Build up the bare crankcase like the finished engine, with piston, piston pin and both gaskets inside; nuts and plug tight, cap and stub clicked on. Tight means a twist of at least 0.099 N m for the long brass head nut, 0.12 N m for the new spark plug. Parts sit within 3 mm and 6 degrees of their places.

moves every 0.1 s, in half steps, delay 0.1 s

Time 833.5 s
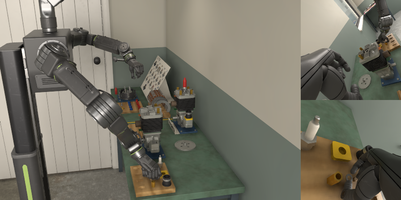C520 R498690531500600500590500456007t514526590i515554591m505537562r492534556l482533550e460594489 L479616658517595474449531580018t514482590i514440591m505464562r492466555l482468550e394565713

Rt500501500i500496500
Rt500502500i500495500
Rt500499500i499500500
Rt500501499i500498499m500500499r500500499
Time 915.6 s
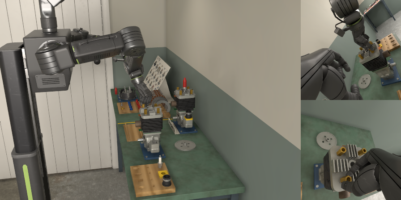C520 R490635610481597515578524442004t513527605i514550605m506537553r491535548l482535543e480547553 L479616658517595474449531580018t514482590i514440591m505464562r492466555l482468550e394565713

R500480497501464501500t500499500i500502500l500499500
R501482501503424506500t500498500i500502500
R503488503504392510500t500497499i500504500e513506442
R500496503501372510500t500496500m500499503r500500503l501499502e517532429
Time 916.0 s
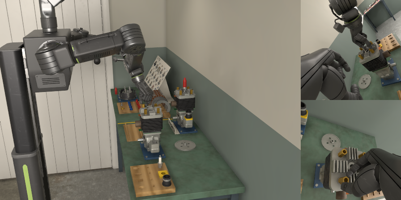C520 R490633610474596508592527473008t513525605i514553605m506537553r492534548l481534543e481545548 L479616658517595474449531580018t514482590i514440591m505464562r492466555l482468550e394565713

R500498503500364506500i499503500m500499506l501498502e517548424
R497500503501362501500t500499500m500499506l501499504e513548431
R496500504503362500500i499501500m499500505r500500504
R493500504503362500500m499501504r500500504
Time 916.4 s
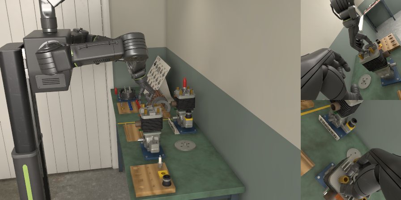C520 R490633611474596485582530549011t513523604i513556605m506536559r492534551l482532547e483552536 L479616658517595474449531580018t514482590i514440591m505464562r492466555l482468550e394565713

R493498504503362500500m500500502l500500501
R494498503501364499500m500500502l500500501
R494498500503364500500m500500501r500500502l500500502
R492500497506364500500
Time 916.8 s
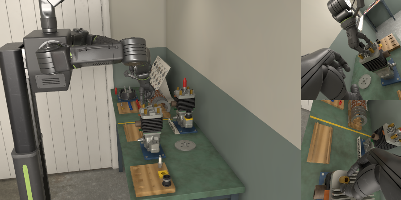C520 R489633611493596471521529593011t513523604i513556605m505536562r492534555l482532549e484556532 L479616658517595474449531580018t514482590i514440591m505464562r492466555l482468550e394565713

R493500496511362503500r500500501e501552499
R492506494511362503500e500552511
R494512494508364503500t500502500i500498500
R493514496504384501500t500504500i500496500
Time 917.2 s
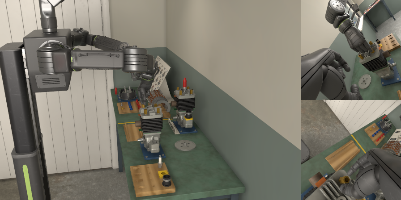C520 R489634611513597479445524580011t513523604i513556605m505536562r492534556l482533550e484564533 L479616658517595474449531580018t514482590i514440591m505464562r492466555l482468550e394565713

R494510497503410500500
R496506496501446499500t500504500i500496500
Rt499500500i500495500
R497500497499492499500t499499500
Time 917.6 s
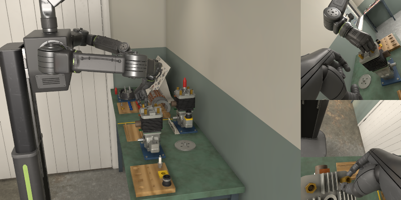C520 R489635611520597487418523552005t513526605i513551605m505536562r492534556l482533550e483569537 L479616658517595474449531580018t514482590i514440591m505464562r492466555l482468550e394565713

hold
Rt501507498i501494498m500500499r500500499
R500498497500508500500t501515496i502488495m500500497r500500497l500501498
R501498499500546500500t502519494i503484493l501500498e501490484
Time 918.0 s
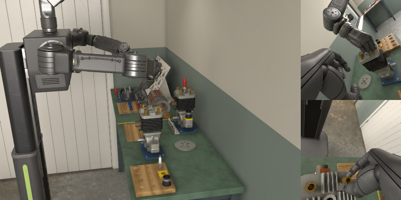C520 R489635611520597487418524551004t513526604i513549605m505536561r492534555l482533549e483568538 L479616658517595474449531580018t514482590i514440591m505464562r492466555l482468550e394565713

R501498499500588500500m500500497
R503498500501620499500i503484493m500500497r500500498l501501498e503468460
R504498499503632500500r500500498l501500498
R506498497503636500500m500500497r500500498e499448473
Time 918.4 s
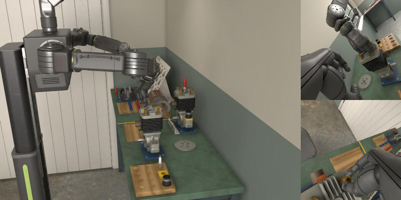C520 R489635611509597477462525589002t512528604i514549605m505537558r492534552l483533547e484564532 L479616658517595474449531580018t514482590i514440591m505464562r492466555l482468550e394565713

R504498496503636500500r500500498l500500498
R504498496503636500500
R503498494504636499500t503516494m500500498r500500498l500500498
R503498494503636497500
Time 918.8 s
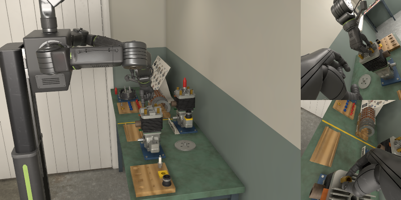C520 R489635611490597479538524589002t512528604i514549605m505537555r492534550l482533545e484556530 L479616658517595474449531580018t514482590i514440591m505464562r492466555l482468550e394565713

R503498492503636497500e501504524
R503498492500636497500m500501498r500501498l500501499e501510535
R500498492500638497500e500514548
R499498493500636497500e496490569
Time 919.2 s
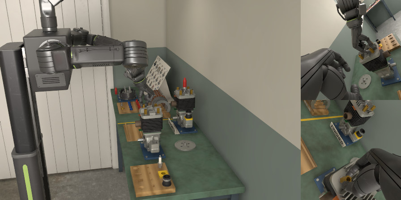C520 R490635611479597493591522534003t513528604i514549605m505538553r492534548l482534543e484558535 L479616658517595474449531580018t514482590i514440591m505464562r492466555l482468550e394565713

R497498492500636497500e489458588
R497498492499636499500e479434606
R496498493499630499500t502512496i502487495r500501500l500501500e476446595
R496498493499596499500t500504499i500496499e482470564
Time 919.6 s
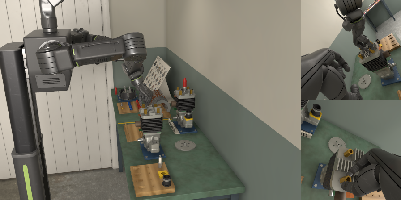C520 R490635610481598510587522457003t513528604i514549605m505538553r492535547l482534543e481549551 L479616658517595474449531580018t514482590i514440591m505464562r492466555l482468550e394565713

R497496494t500499500i500501500r500499500l500499500e490488533
R499488496500500500500i499501500r500499500l500499500e494480508
R500480497500464500500t500498500i500502500e497472492
R500482500503422506500i500502500e503476469
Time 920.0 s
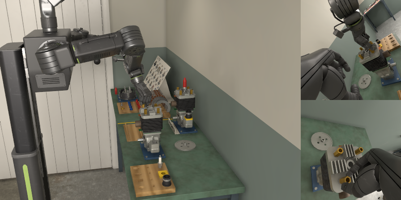C520 R490634610483598512581521445006t512526604i514551605m505538553r492534548l482534543e479545554 L479616658517595474449531580018t514482590i514440591m505464562r492466555l482468550e394565713

R501488501504390510500t500497500i500503500e513498439
R500496503503370511500i499504500m500500502r500500502l501500503e521536417
R500498503503364506500m500500505e521554411
R500500503501362501500r500500504e517562418
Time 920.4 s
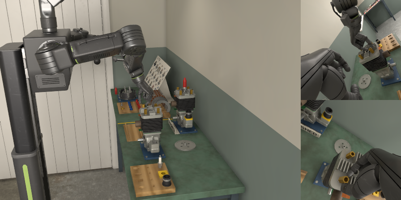C520 R490633611473596497596527509011t512523604i513555605m505537555r492534549l482534545e482548542 L479616658517595474449531580018t514482590i514440591m505464562r492466555l482468550e394565713

R497500503503360500500m500498504l500500503
R496500504501360499500m500499504
R493500504503362500500m500499503r499500502l500500502
R492498503503362500500
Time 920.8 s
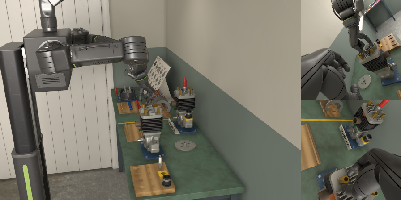C520 R489633611484596478557527577011t512523604i513556605m505536560r492534552l482534548e484553533 L479616658517595474449531580018t514482590i514440591m505464562r492466555l482468550e394565713

R493498501503362500500i500501500m500500502r500500502l500500501
R494498497508362500500l500500501
R494500494513362501500r500500502
R494506494511362503500m500501501e500560511
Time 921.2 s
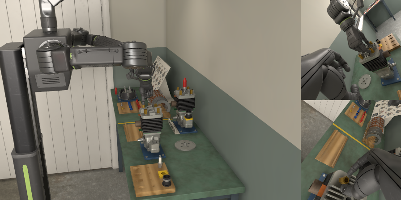C520 R489633611504597476482524595011t512523604i513557605m505536562r492534554l482534549e484560530 L479616658517595474449531580018t514482590i514440591m505464562r492466555l482468550e394565713

R492512494507364501500t501503500i500497500l500499501e499556535
R492512497504382501500t500505500i500495500e499540550
R494510497501408501500
R497506497500444500500t500504500i500495500
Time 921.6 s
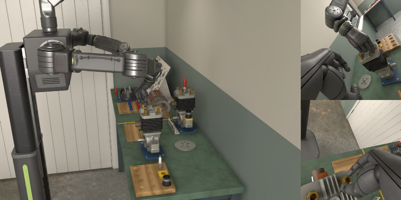C520 R489635611516598487423521560006t512526605i513553605m505537562r492534555l482533550e483568536 L479616658517595474449531580018t514482590i514440591m505464562r492466555l482468550e394565713

Rt500499500i500495500
Ri500495500
Rt500504499i500497499
Rt501511497i502490496m500500498r500500499l501500499
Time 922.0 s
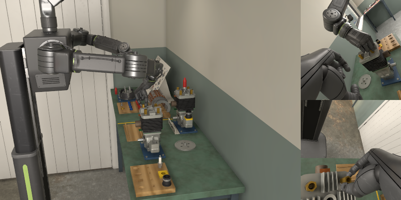C520 R489635611517598489416521551005t512526605i513550606m505537562r492534555l482533550e483569537 L479616658517595474449531580018t514482590i514440591m505464562r492466555l482468550e394565713

R499500499500508500500t502518494i503485493m500500497r500500497l501500498
R499500499500546500500t502518494i503483493
R501498499500590500500m500500497l501500498e503482463
R503498497501622499500m500500497r500500498l501500498
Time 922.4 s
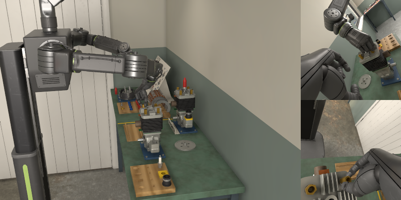C520 R489635611515598484430521568002t512528604i513548605m505537559r492534553l482533548e483568535 L479616658517595474449531580018t514482590i514440591m505464562r492466555l482468550e394565713

R504498499503634500500r500500498
R504498499503636500500m500500497r500500498l500500498e500444472
R504498496503636500500
R504498496503636500500m500500498r500500498l500500498
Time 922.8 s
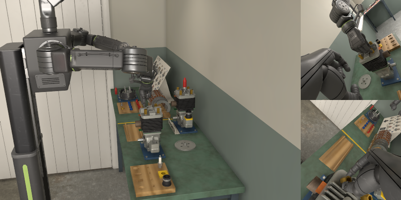C520 R489635611499598479501521598002t512528604i513549605m506537556r492534550l482533546e484559529 L479616658517595474449531580018t514482590i514440591m505464562r492466555l482468550e394565713

R503498494503636500500m500500498r500500498
R503500494503636497500
R501500493503638497500e501512533
R501498493501638496500m500501498r500501499l500501499
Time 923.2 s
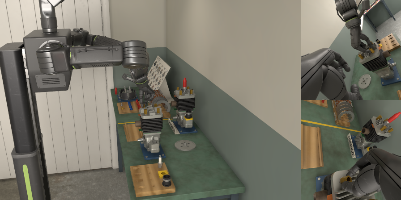C520 R489635611485598487571520567002t512529604i513549605m506537554r492533549l482533544e484557531 L479616658517595474449531580018t514482590i514440591m505464562r492466555l482468550e394565713

R500498492500638497500e500514557
R499498493500638497500e496484575
R497500492499636499500e487448598
R496500493499636499500r500501499l500501499e476428615
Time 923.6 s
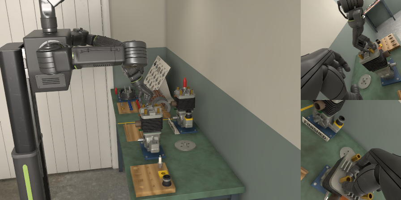C520 R490635611481598502598519493003t512528604i513549605m506538552r492534548l482534544e483555542 L479616658517595474449531580018t514482590i514440591m505464562r492466555l482468550e394565713

R496498493499630499500t502513495i502487495e476454598
R496498493500596497500t501504499i501496499l501500500
R497496494499552499500t500499500i500501500r500499501l500499501
R499488496500502500500t500499500i500501500e497490506
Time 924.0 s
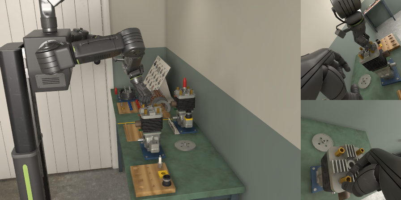C520 R489635610486598512576518438004t513527604i513550605m506538552r492535547l482534543e480549554 L479616658517595474449531580018t514482590i514440591m505464562r492466555l482468550e394565713

R500482497500464500500t500498500i500502500e494464497
R500482500503422506500t500498500i499502500
R501490501504390510500t500496500i499505500m500500501r500500501l500500501
R500496503503368511500t500497500m500497503r500500503e520522418
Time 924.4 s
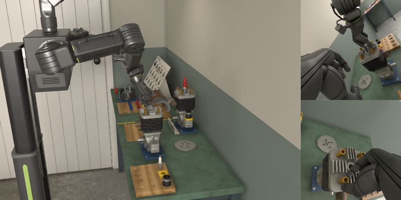C520 R489633610480598507593521469009t512524605i513553605m506538552r492534548l482534544e480544551 L479616658517595474449531580018t514482590i514440591m505464562r492466555l482468550e394565713

R500498503503362506500m500498506r500499503l501499504e522550404
R500498503501360501500m500499504r500500505
R499498501501360499500m500500503
R494498503501360499500m500500502
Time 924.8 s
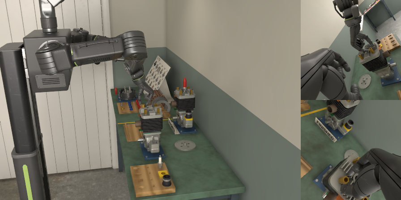C520 R490633611479597488585524547011t512523604i512556605m506536557r492534553l482533548e483550537 L479616658517595474449531580018t514482590i514440591m505464562r492466555l482468550e394565713

R493500504503360500500r500500502l500500502
R494500503501362501500m500500502
R496500499503362500500
R494498497508362500500m500500502
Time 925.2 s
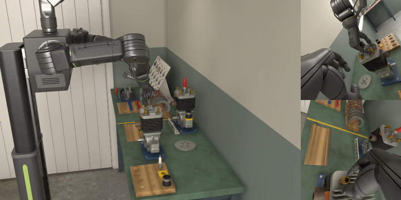C520 R489633611494597476522525594011t512522604i512556605m506536560r492534555l482533550e483552532 L479616658517595474449531580018t514482590i514440591m505464562r492466555l482468550e394565713

R493498496514360503500
R494504494511360503500m499500502e501576507
R494510494508362503500t500503500i500497500m499501502e500564534
R494514497504382501500t500505500i500495500
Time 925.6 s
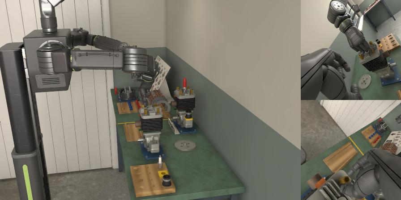C520 R489634610510598484445519581010t512523605i512556605m505536562r492534555l482533550e484564531 L479616658517595474449531580018t514482590i514440591m505464562r492466555l482468550e394565713

R494510500501408501500t500505500i500494500m500501501
R496504499500444500500t500505500i501494500
Rt500505500i501494500
Rt500500499
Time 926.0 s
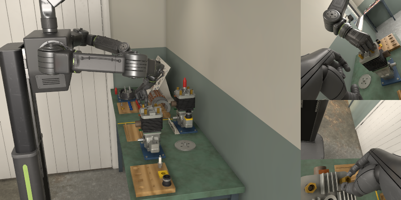C520 R489635611515598490416518551004t512527605i513550606m505537562r492534555l482533550e483568537 L479616658517595474449531580018t514482590i514440591m505464562r492466555l482468550e393565713

Rt501507497i501493497m500500499
Rt501514495i502486494m500500497r499500498l500500498
R500500497500508500500t502520493i503482491
R500500497500546500500t502519494i503483493m500500497r500500497l501500498
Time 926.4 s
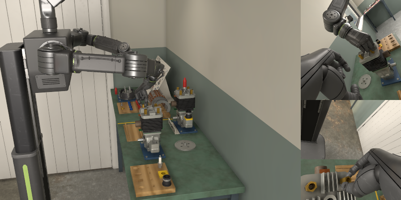C520 R489635611515598490416518552003t512528604i514548605m505537560r492534554l482533548e483568537 L479616658517595474449531580018t514482590i514440591m505464562r492466555l482468550e394565713

R501500499501590499500m500500497l501501498e501478456
R501498499501622499500r500500498
R504498499503632500500t504518494i503483493m500500497r500500498l500500498e503442460
R504500499503632500500
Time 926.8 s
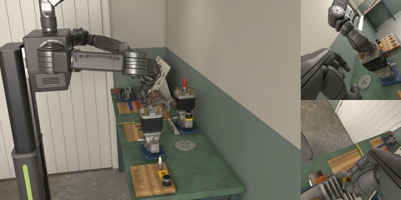C520 R489635611507598483461519590002t511529604i513549605m505537557r492534552l483533546e484563530 L479616658517595474449531580018t514482590i514440591m505464562r492466555l482468550e394565713

R503500497503632500500t504517494m500500497r500500498l500500498e499440490
R503500494503632500500e499470493
R503500494503634500500m500500498r500500498l500501498
R503500494504636499500
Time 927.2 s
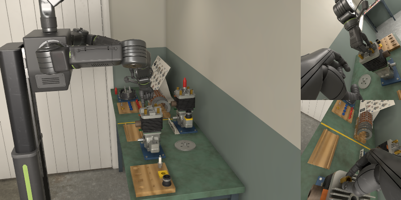C520 R489635611493598484537518591002t511529604i514549605m505537554r492533550l482533544e484556528 L479616658517595474449531580018t514482590i514440591m505464562r492466555l482468550e394565713

R501500493503636497500
R501498493501636496500t504517494m500501499r500501499l500501499e502516549
R500500492500636497500e500506568
R499500493499638499500e496478589
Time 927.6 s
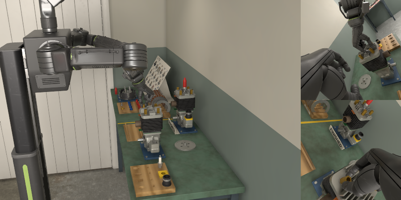C520 R490635611484599495592517536002t513528604i514549605m505538553r492534548l482535543e484559534 L479616658517595474449531580018t514482590i514440591m505464562r492466555l482468550e394566713

R496500493499638499500e487452606
R496498493499636499500r499501499e476432620
R496498493497632497500t502514495i502486494e475456605
R497498494497598497500t501505498i501495498r500501500e482484567
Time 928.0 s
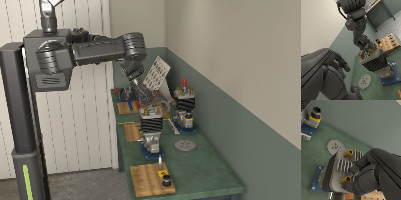C520 R490635610486599507589516458003t513528604i514549605m505538553r491535547l482535543e481550552 L479616658517595474449531580018t514482590i514440591m505464562r492466555l482468550e394565713

R497498494499556499500t500499500i500501500r501499501
R499490496500506500500t500499500i500501500
R497482497500468500500t501499500i500502500e497472494
R500482500501426504500t501498500i500502500e500460475
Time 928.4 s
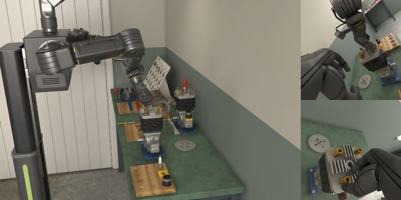C520 R490634610488599509581515443006t513526605i513551605m505538553r492534548l482535543e480549555 L479616658517595474449531580018t514482590i514440591m505464562r492466555l482468550e394565713

R501488501504392510500t500496500i499506500m500500501l500500501
R501496501503372511500i499505500m500498503r499500502l500499503e518508417
R499498501501364507500m500497505r499501504e524548397
R499500501501362501500m500500504r499500504l500499505e520564401
